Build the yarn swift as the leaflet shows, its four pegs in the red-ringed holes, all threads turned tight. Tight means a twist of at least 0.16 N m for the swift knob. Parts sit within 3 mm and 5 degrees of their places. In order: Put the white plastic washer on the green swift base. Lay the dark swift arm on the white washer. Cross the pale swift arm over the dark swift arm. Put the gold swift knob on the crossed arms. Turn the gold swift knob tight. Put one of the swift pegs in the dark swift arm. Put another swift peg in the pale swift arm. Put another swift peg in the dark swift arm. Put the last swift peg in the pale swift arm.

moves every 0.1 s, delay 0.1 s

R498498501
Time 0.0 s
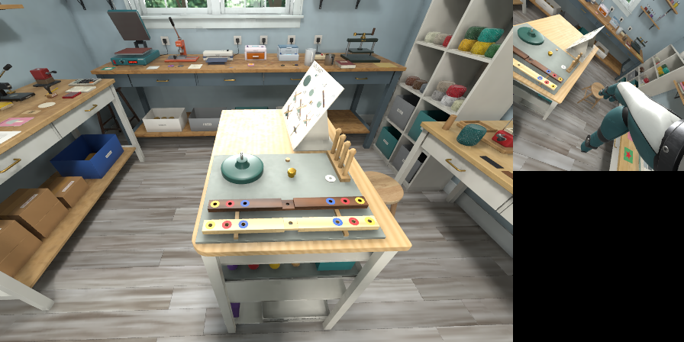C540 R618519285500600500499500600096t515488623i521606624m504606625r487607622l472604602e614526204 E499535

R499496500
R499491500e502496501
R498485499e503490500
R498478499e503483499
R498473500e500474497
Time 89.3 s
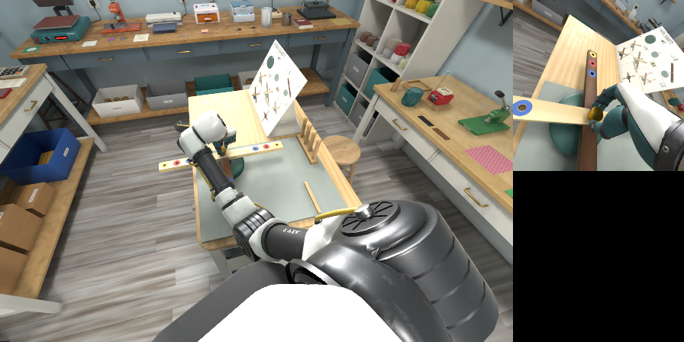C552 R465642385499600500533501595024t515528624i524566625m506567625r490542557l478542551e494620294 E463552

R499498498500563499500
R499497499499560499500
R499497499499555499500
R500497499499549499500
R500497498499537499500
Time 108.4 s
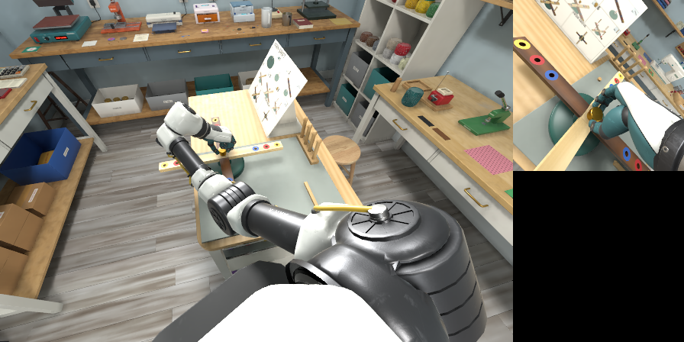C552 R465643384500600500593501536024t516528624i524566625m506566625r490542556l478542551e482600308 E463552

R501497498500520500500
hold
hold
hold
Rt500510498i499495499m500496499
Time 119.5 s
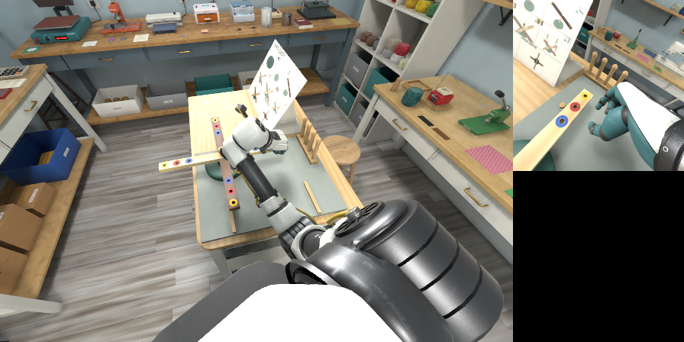C552 R517640381488594533590497542014t516526624i516566625m506544574r490540566l479539559e532630291 E463552

R549514493509507504500t500506499i500494499r500500499
R549513494510507504500t499498500i499504500m500500501r500500501
R549512495510507504500
R550511495510507505500
R549510496509507505500
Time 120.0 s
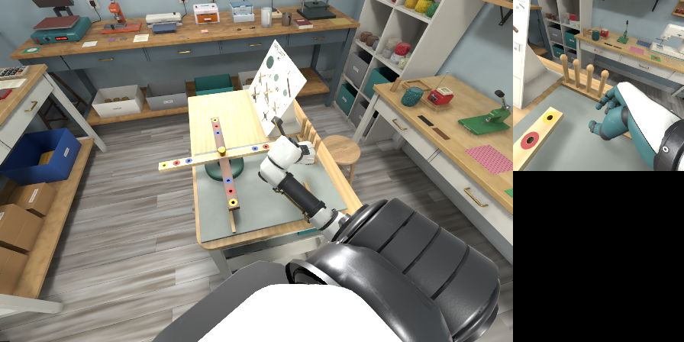C552 R541647379486586549595498531016t515525624i515569625m506544575r490540567l479539560e567623284 E463552

R546510498509506504500
R540509500508505503500
R533509502506505503500
R522508504504504503500r500500499
R512508506
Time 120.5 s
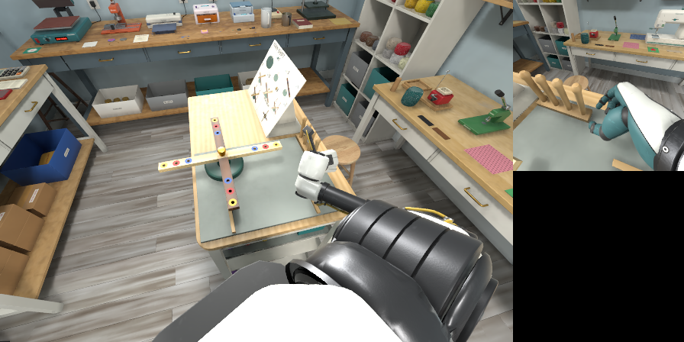C552 R558652380486579559597500524017t515525624i515570625m506544575r490540566l479539560e590605284 E463552

R504506505502501500500
R500502504
hold
hold
hold
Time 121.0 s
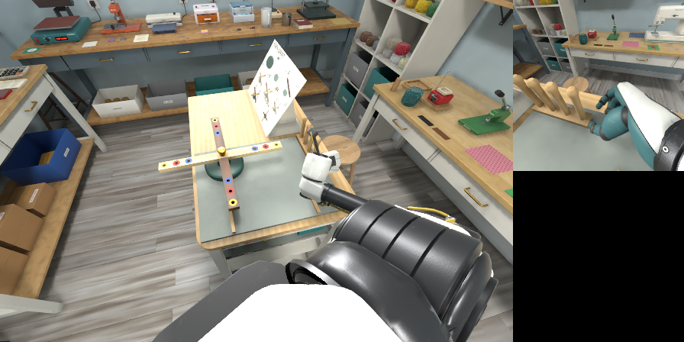C552 R559653382486579560597499523017t515525624i515570625m506544575r490540566l479539560e589606284 E463552

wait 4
R498500501
hold
R498499501
hold
hold
hold
R498500504
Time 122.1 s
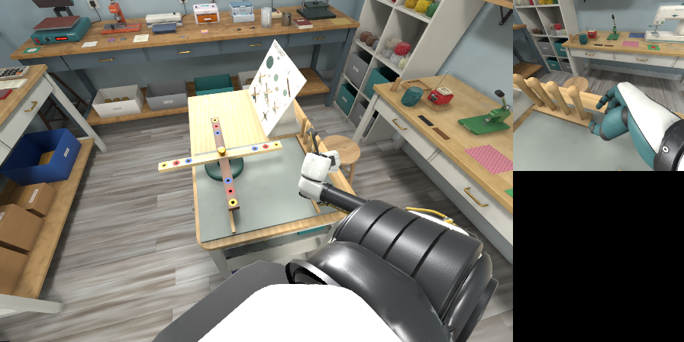C552 R559653382486579560597499523017t515525624i515570625m506544575r490540566l479539560e588607284 E463552

R497502509
R495504514
R494505517499500500500
R494504516
R495503513
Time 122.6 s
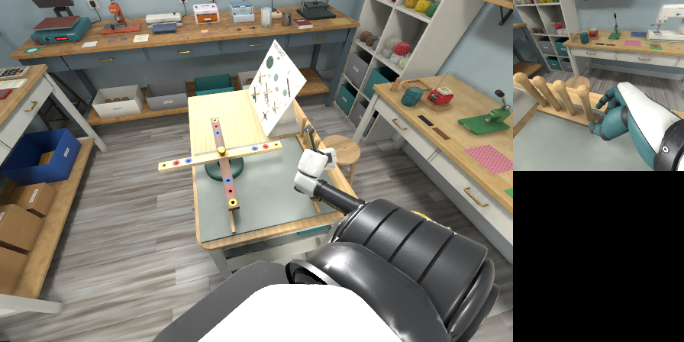C552 R557656389486579560597500523017t515525624i515570625m506544575r490540566l479539560e581613285 E463552

R497501508
hold
hold
hold
hold
hold
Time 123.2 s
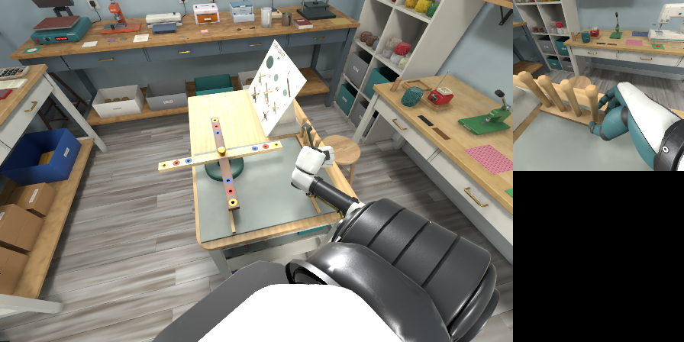C552 R557656390486579560597500523017t515525624i515570625m506544575r490540566l479539560e579615286 E463552

hold
Rt500504500i500497500
hold
Ri500497500
Rt500503500i500497500
Rt500503500i500497500
Ri500497500
Rt500503500i500496500
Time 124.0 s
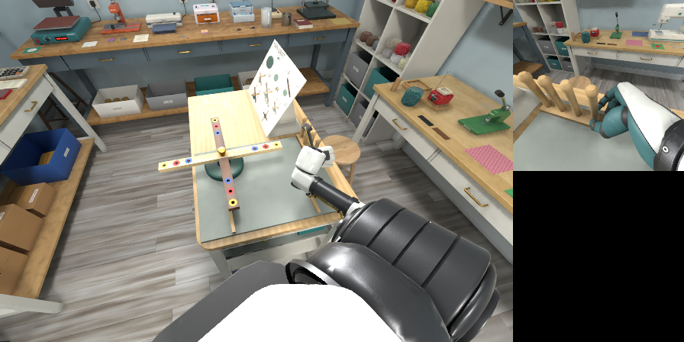C552 R557656390486579560597500523009t515531624i515565625m506544575r490540566l479539560e579614286 E463552

Rt500503500
Ri500496500
Rt500503500i500496500
Rt500501500i500498500
Rt500503499i500497499m500500499
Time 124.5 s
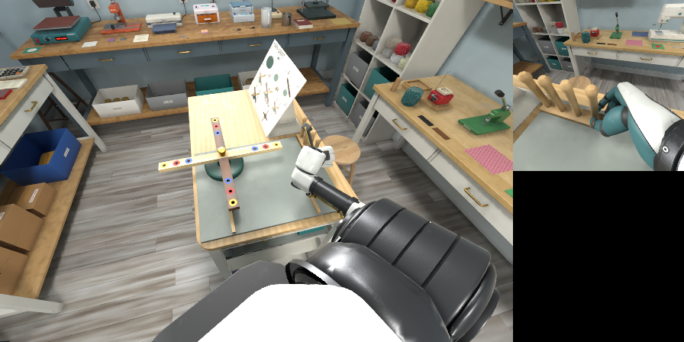C552 R557656390486579560597500523005t515533624i515561626m506544575r490540566l479539560e579614286 E463552

Rt501507498i501493498m500500497r500500497l500500498
Rt501509497i502492497
R499495500t501510497i502491497m500500497r500500497l501500497
R499490500m500500497r500500497l501501497
R495482501500499500500i501491497m500500497r500500497
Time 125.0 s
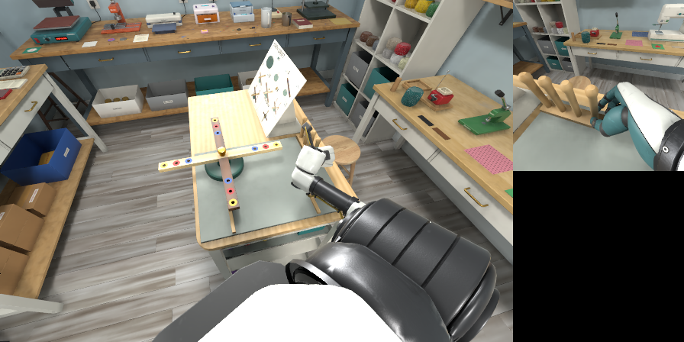C552 R557655390486579560597500523003t515534624i516560625m506544571r490540562l479539556e580614287 E463552

R489475501500498500500t501510497m500500497r500500497l500500498
R479470503500496500500m500500497r500500497l500500498
R467468506500494500500i501490497m500500497l500500498
R456470508500492500500m500500497r500501497l500501498
R450473509500490500500
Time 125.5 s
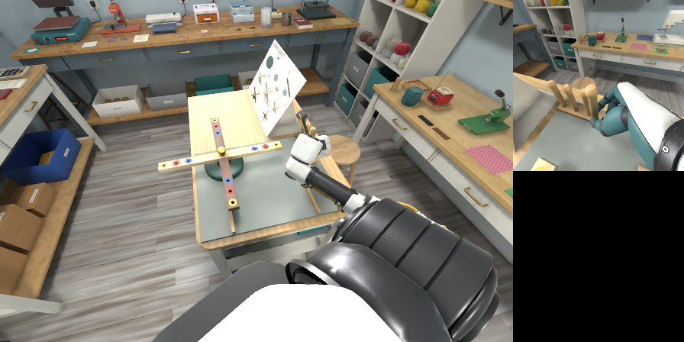C552 R545642393481579558595500530003t515534624i516560625m507544566r490540558l479540553e575615291 E463552

R447478511500489500500m500500497l500501498
R446481513501489500500
R446486515501488500500m500501498r499501499l500501499
R446490518501488500500
R447494520500487500500
